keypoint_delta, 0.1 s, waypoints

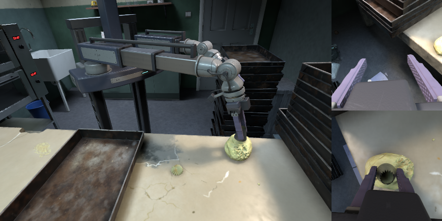R 261 411 491, 27 94 -19, -58 0 -82, 37. L 327 330 756, 60 60 -53, -66 0 -75, 80. Camera 491, -3 52 85, 100 5 0

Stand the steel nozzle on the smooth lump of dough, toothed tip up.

R501508500478499469521499530 L501508500
